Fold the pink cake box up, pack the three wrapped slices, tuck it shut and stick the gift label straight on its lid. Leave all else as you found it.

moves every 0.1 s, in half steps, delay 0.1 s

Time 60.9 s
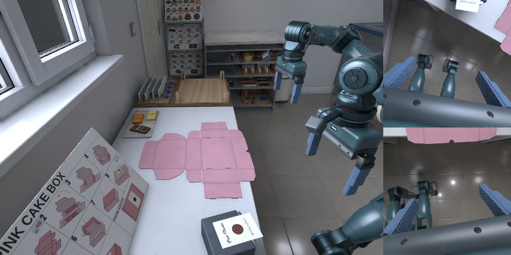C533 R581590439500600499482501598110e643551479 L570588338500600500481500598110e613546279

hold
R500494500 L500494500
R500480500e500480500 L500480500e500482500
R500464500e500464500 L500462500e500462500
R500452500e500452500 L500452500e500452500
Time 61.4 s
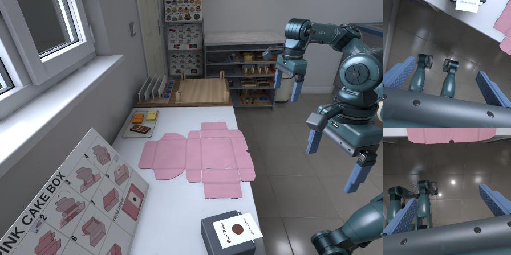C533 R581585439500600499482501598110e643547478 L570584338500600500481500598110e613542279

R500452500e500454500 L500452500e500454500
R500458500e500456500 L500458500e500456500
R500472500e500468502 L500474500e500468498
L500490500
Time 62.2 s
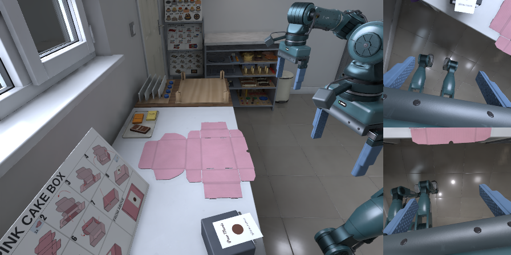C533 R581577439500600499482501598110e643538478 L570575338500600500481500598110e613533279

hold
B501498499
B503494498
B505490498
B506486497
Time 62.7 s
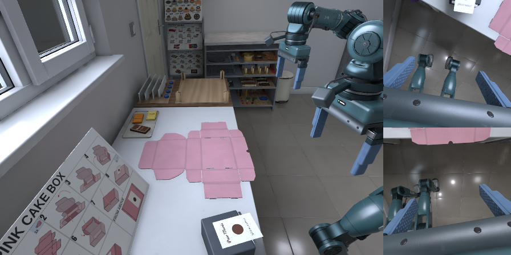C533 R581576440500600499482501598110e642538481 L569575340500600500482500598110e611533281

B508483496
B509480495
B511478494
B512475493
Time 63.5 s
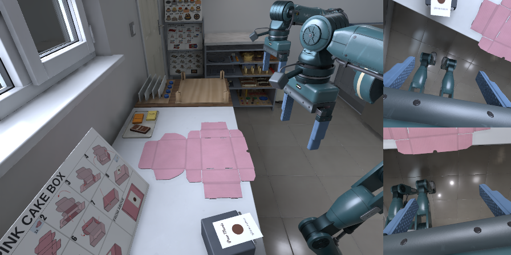C533 R572576462500600499486501599110e634538501 L557575362500600500485500599110e596533302

B517463490
B518462490
B518460490
B519460490
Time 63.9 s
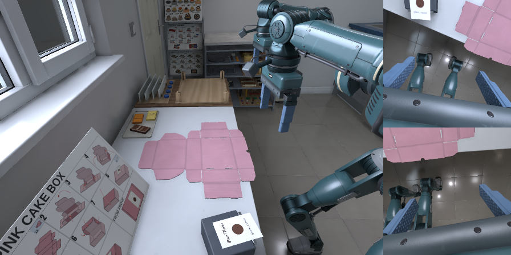C533 R565576479500600499488501599110e628538516 L547575379500600500488500599110e584533319

B519459489
B519459489
B519459489
B518460490
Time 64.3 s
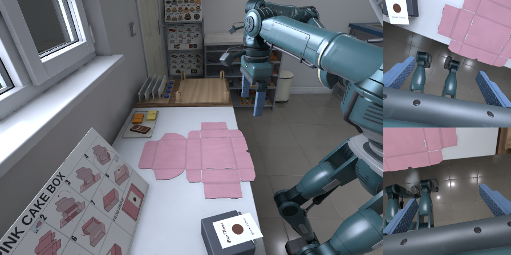C533 R558577498500600499492501600110e623538534 L537575399500600500491500600110e572533338

B518461490
B518462490
B517464490
B516465491
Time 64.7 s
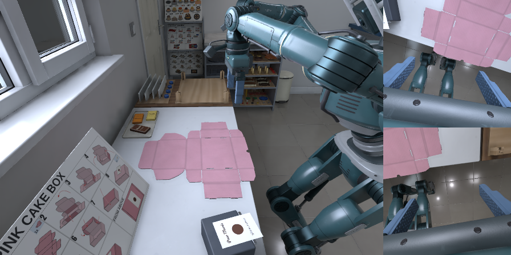C533 R552577517500600499495501600110e618538550 L528575418500600500494500600110e562533356

B515467492
B515469492
B514472493
L500500500 B512475493
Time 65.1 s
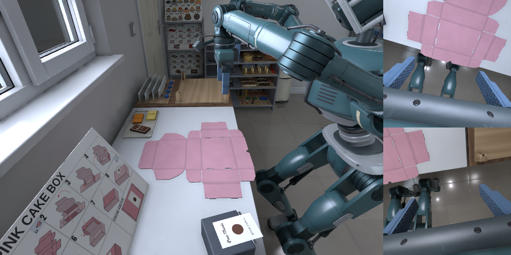C533 R547577532500600499497501600110e614538563 L521575434500600500496500600110e553533370

B510478494
B509481495
B508484496
B506487497
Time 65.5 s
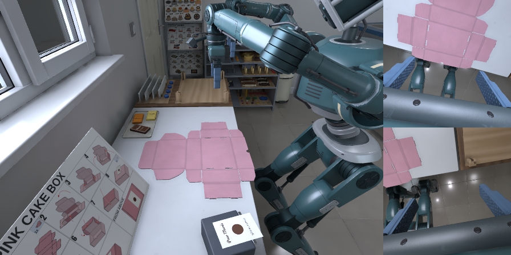C533 R545577541500600499498501600110e612538570 L517575444500600500498500600110e549533378

B504490498
B502494498
hold
hold
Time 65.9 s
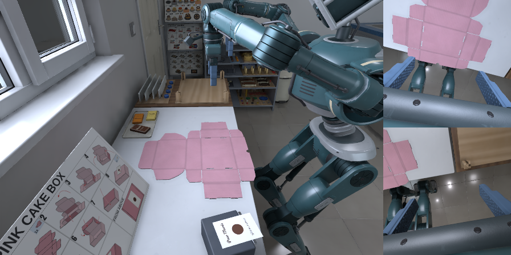C533 R543577546500600499499501600110e611538574 L515575449500600500498500600110e547533383

R500504498498500502460 L499504496500500500460
R501532490489502510460 L497522480500500502460
R498562474478502519460 L493546461501500504460
R480584446475502522460 L490568439501500506460
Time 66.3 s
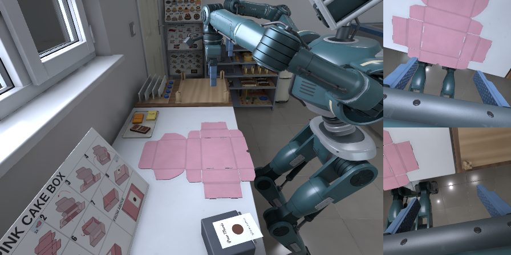C533 R544581545495600494500506600093e613550578 L515578447499600500499500600091e546535378

R461588425474500518460 L488582427499500506460
R453574422483500510460 L488580427499500506460
R452556428493500505460 L489572437501502504460
R448546428498500500460 L490568439501502504460
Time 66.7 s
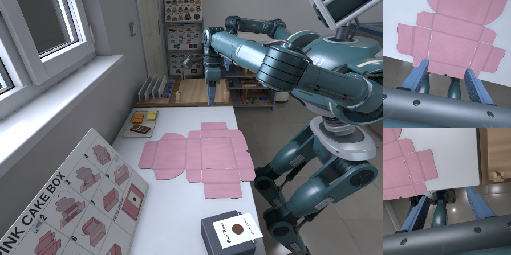C533 R536597531485597480499520598057e608547577 L512594433494600500499500600055e547543364

R440548419500498498460 L487576433501500506460e514530442
R435550408504498497460 L486582427501500508460
R432550398510500499465 L487586421499500508467
R431552394514500500500e365456397 L487586423499502506500
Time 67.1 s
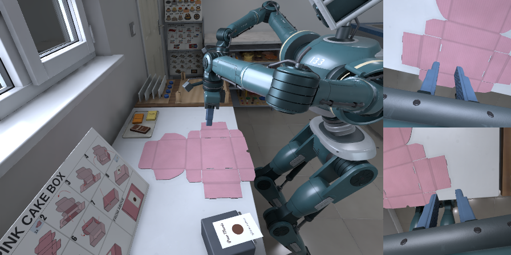C533 R524607514487597482499518598021e585529563 L510611418490599500499500600019e550550351

R435558396518500500500e368500403 L489576435501502506500
R442566403518500502500e377536416 L491556451
R455564419516500502500e401548429 L496528472
R468554440514500502500e427556452
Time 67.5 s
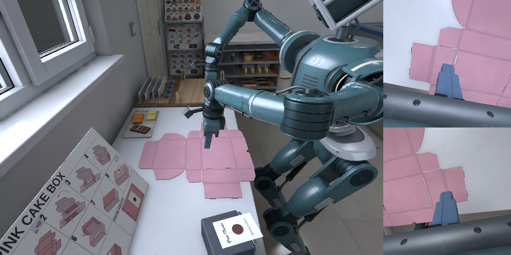C533 R511620494487599495500505600000e560532545 L508625406487599500500500600000e554556343

R483530468e461544479 L500500500
R494512489
hold
R500500498
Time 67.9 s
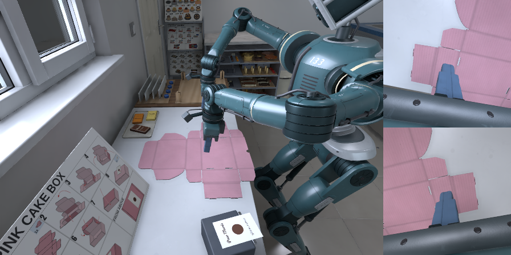C533 R508625488486599500500500600000e555538542 L508625405486599500500500600000e554557343

hold
R498498502
R499494508500504500500
R496490517498508502500
R496486527496512503500
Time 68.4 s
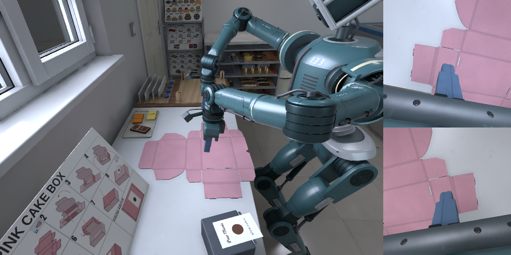C533 R508625489486599500501500600000e556538543 L508625405487599500500500600000e554557343

R495482535494514503500e523488523
R496478541494518503500e530484526
R496472547492522503500e537484531
R497468555488526504500e544486538
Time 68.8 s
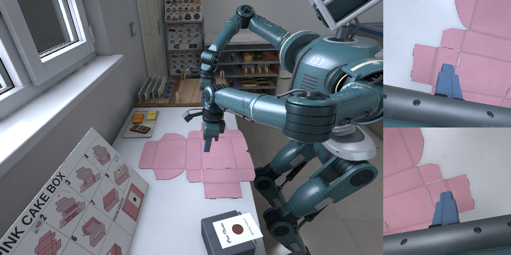C533 R507620497484599498513504599000e563535549 L508625405487599500500500600000e554557343

R500466559486528504500e550488544
R502466560484530504500e557492547
R506466560480534503500e561498548
R508464559476536503500e568504551
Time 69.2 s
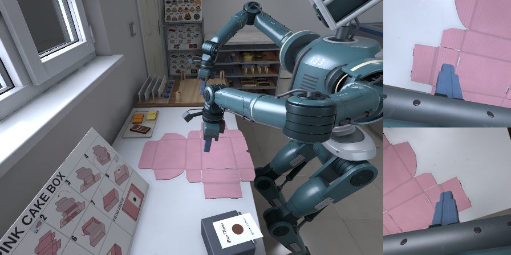C533 R507613509480597491533516593000e574533559 L508625405487599501500500600000e554557343

R514466557472536504500e574510550
R517470550468536504500e576520550
R518472544464534505500e578530550
R519478538462532505500e577540546
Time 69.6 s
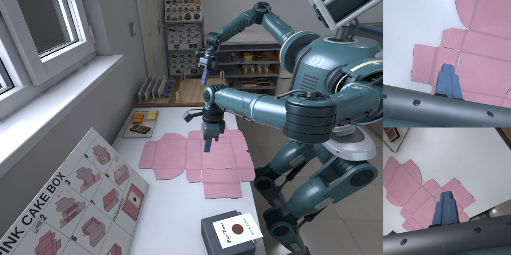C533 R510606520472593476555536576000e590537570 L508625405487599501500500600000e554556343

R520486528462528505500e572550541
R521494517462522505500e565560535
R519502507462516505500e557570531
R518512496465508507500e546576524
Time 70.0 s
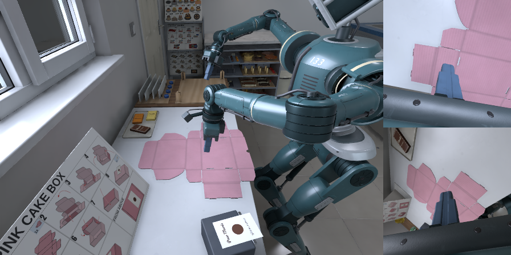C533 R514603525463582457565556551000e605550578 L508625405487599501500500600000e554557343

R514520482469502508500e533584518
R512524468473498508500e522584511
R510528458477492507500
R507530451479488507500
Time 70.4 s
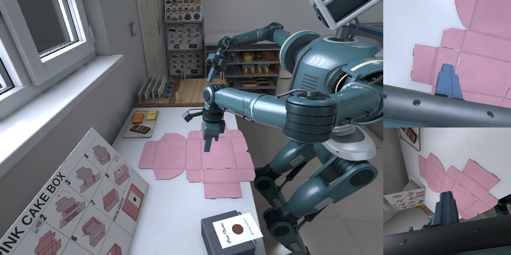C533 R517608521458569441562569536000e610566580 L508625405487599500500500600000e554557343

R505530445484486504500 Le500496500
R502530439490484501500
R502528439494480503500
R502536441500478500500 L502506500
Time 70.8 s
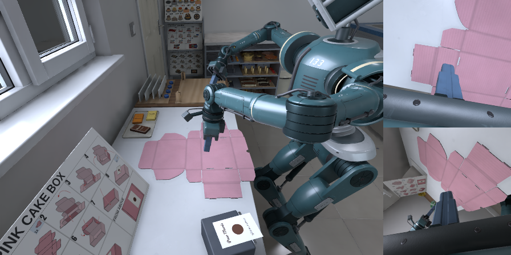C533 R518614509463561430556575535000e600556578 L508625405486599501500500600000e554556343

R500530443504478497500
R500528443508476497500
R500526443512474498500e429480469
R500524443516474500500
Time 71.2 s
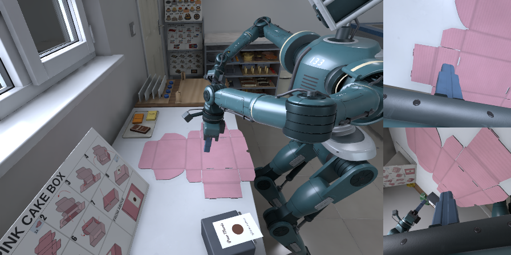C533 R518620498474563427551573545000e589552574 L508625405486599500500500600000e554556343

R501522447518474500500e434484463
R501520451520474501500
R500518458523474503500e444486459
R499516464525476505500
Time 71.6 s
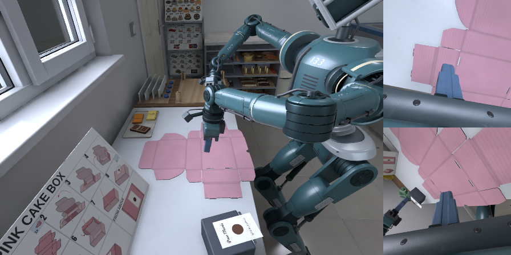C533 R518625486490574433539565565000e572547564 L508625405487599500500500600000e554556343

R496514472527476506500e456484460
R493512479529478508500
R492510487531480508500
R491506493531482508500e470478458
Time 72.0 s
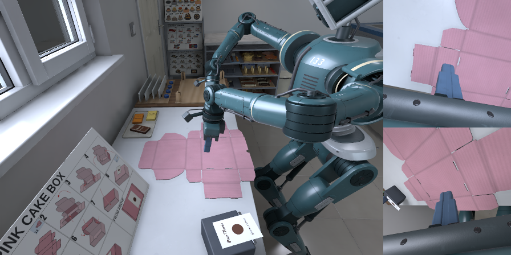C533 R517628480496586448524551583000e563542554 L508625405487599500500500600000e554556343

R488504502531484508500
R487504508531486508500
R483498510530486510500e483482468
R484496512527488508500
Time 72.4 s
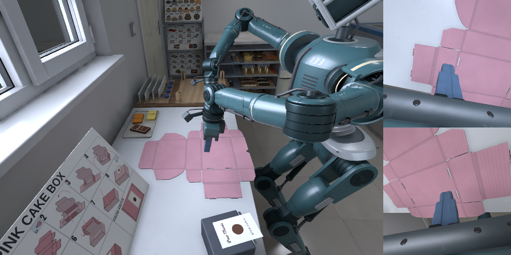C533 R515629481496594466513534593000e559538547 L508625405487599500500500600000e554556343

R482494517525492509500
R482492517525494509500
R484492518523494509500
R486492518519496507500
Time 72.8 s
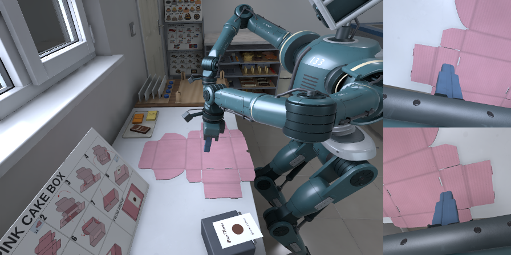C533 R511627484491599486504514599000e556535541 L508625405486599500500500600000e554556343

R486492516517496506500
R488492514515498504500
R491494511511498505500
R495496507506498503500
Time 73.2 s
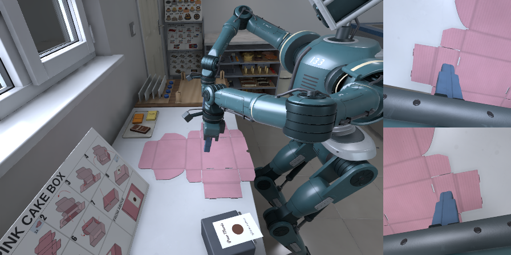C533 R508626487487599498501502600000e556536541 L508625405486599500500500600000e554556343

hold
hold
R500500502e499514510
R499498504
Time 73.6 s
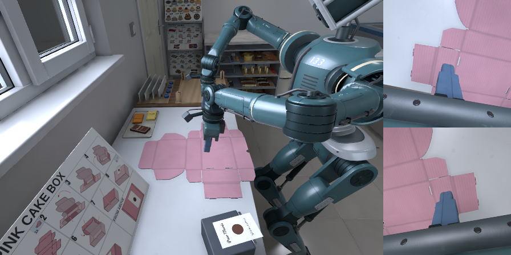C533 R508625488486599500500500600000e556537542 L508625405486599500500500600000e554556343

R498494516502502502500
R496484531505504503500
R497474553506508503500
R500466573508510503500
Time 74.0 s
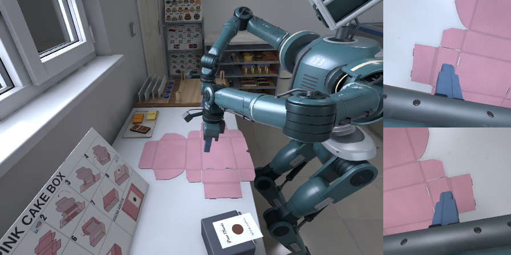C533 R507624491485599501502499600000e557537544 L508625405487599500500500600000e554556343

R504460588509512505500
R510454600509514505500
R519452608509518505500e570480551
R529452611508518503500e578484554
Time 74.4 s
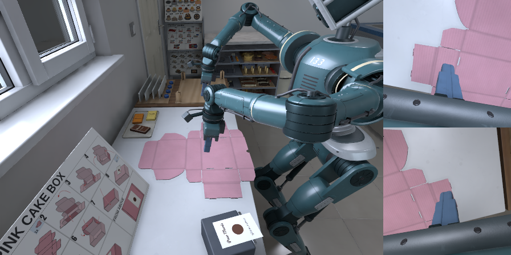C533 R509614512482598509512493599000e571532556 L508625405487599501500500600000e554556343

R541454607506518501500e585498557
R550462600502518500500e591510558
R559472589498516498500e590526556
R564484572494514497500e588540553
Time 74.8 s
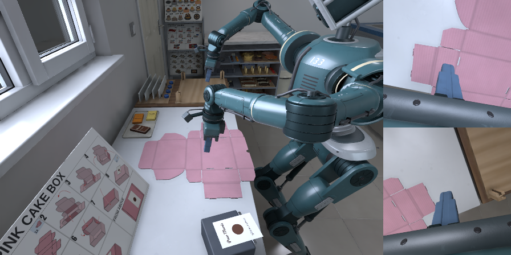C533 R518606533482597514525491597000e590535568 L508625405487599501500500600000e554556343

R566494554492510497500e583554549
R561504534487506496500e570564541
R556510514485500496500e561572534
R550516495485496496500
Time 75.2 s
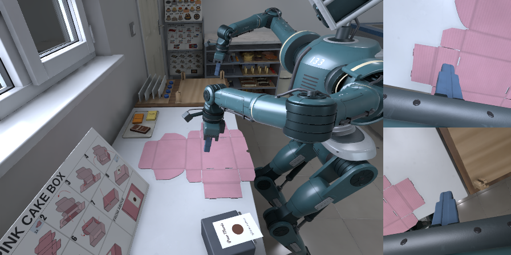C533 R531605543485599506530499595000e606548577 L508625405486599501500499600000e554556343

R542518480483490496500
R532518471483488496500e520578513
R523516464486486498500
R519512459488484500500
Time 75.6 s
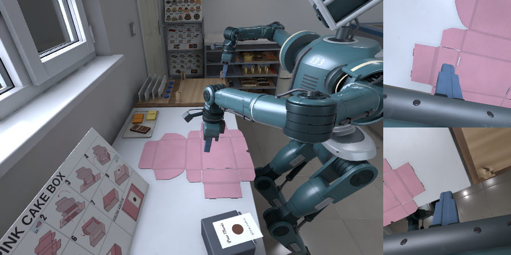C533 R538608539486599494523510597000e610565580 L508625405486599500500500600000e554556343

R514510458490482499500e490564499
R511504462490484501500e487556496
R506502467492486503500e489542495
R507502475494490501500e487530494
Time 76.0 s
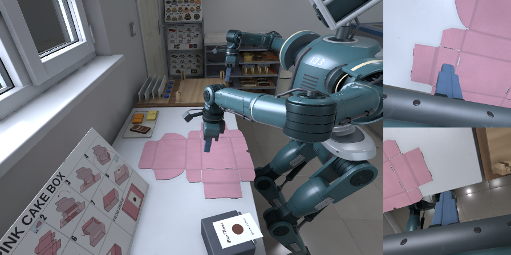C533 R541610531487598485511517598000e608576580 L508625405487599500500500600000e554556343

R502500484498492500500e490518497
R501500492e494510499
hold
hold
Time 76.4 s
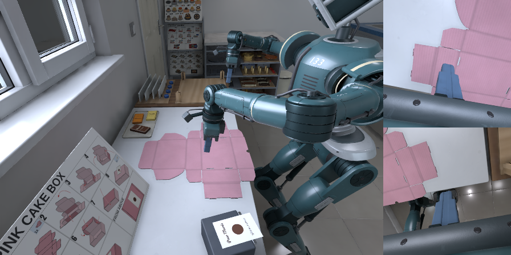C533 R542610527487598483506518598000e607579579 L508625405487599500500500600000e554556343

hold
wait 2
R500502500498500500500
R497504496
R493506493496502499500
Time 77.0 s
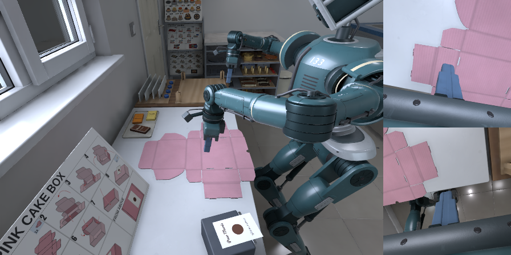C533 R542610527487597482506519598000e607579579 L508625405486599500500500600000e554556343

R490508487494504499500
R488512484492504499500e485516494
R485516478490502499500e485518494
R480518470488502498500e479520493
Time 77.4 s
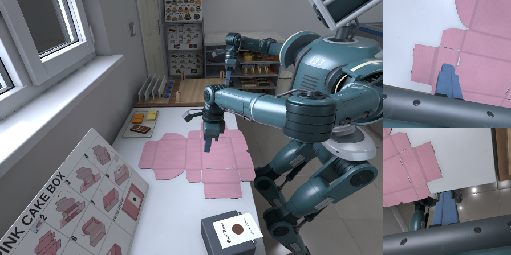C533 R539613524487596477509524597000e604583578 L508625405486599500500500600000e554556343

R477518465488502498500e470520490
R474518459490502497500e466524488
R473520453489500495500e458518486
R472520445489498495500e453516484
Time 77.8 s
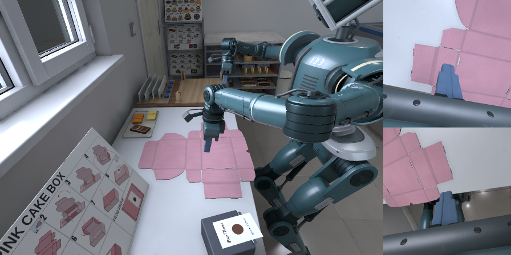C533 R534617515490595469510532594000e597587576 L508625405486599500500500600000e554556343

R470520442492498497500e449514481
R469518438494496497500e444510477
R471516435495494497500e440504474
R473516435500494498500e438496472
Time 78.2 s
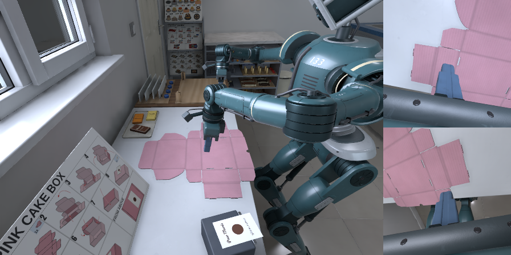C533 R528621503494593464509536593000e585589571 L508625405486599500500500600000e554556343

R473516437504494499500e438486472
R474514441506494499500e437478470
R475512447508494501500e442468472
R476512455512492502500e443462469
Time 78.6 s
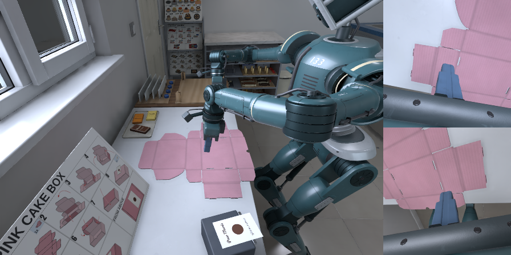C533 R522624490496595468505532595000e571585565 L508625405487599500500500600000e554556343

R477512465517494504500e447458469
R476510473517496504500e451456466
R475508483519498505500e457454468
R475506491519498507500e464448471
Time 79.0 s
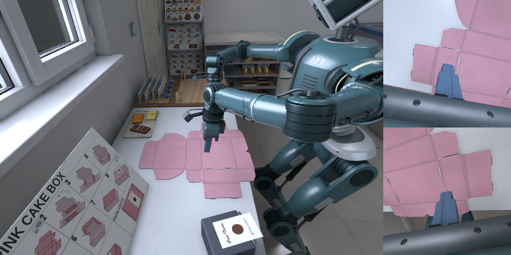C533 R517626484495598480501520598000e561576558 L508625405486599500500500600000e554556343

R475506497519498507500e470448474
R476502503517500508500e477456477
R479500507515500506500e483460478
R481500509513500506500e485462480
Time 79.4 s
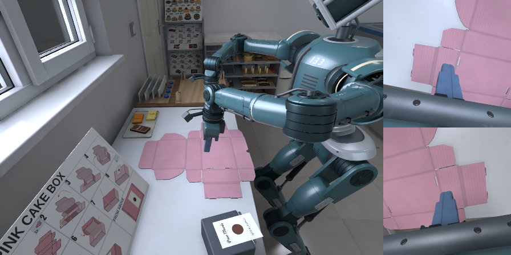C533 R512627484490599493499507600000e556566553 L508625405486599500500500600000e554556343

R483498508513502506500e490470485
R487496508509502505500e492482489
R493500507e497486494
R496500503502500502500e497490494
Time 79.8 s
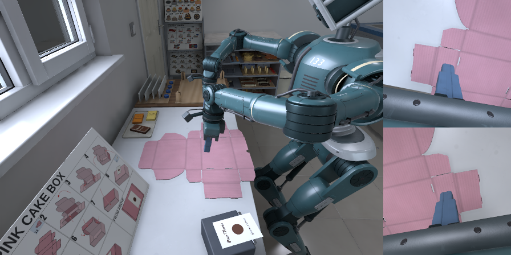C533 R509627486487599499500501600000e554561551 L508625405486599500500500600000e554556343

R498500500e497502496
Re500500500
hold
hold
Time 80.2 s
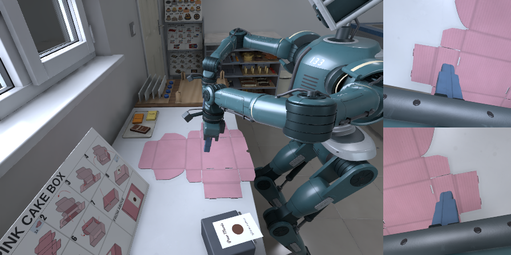C533 R509627486486599500500500600000e554561550 L508625405487599500500500600000e554556343

R486506500500500502500 L486506498499500504500
R462516503501500508500 L463518495499500510500
R436530507500500514500 L438532490500500514500
R417540509498500518500 L417542487500500518500
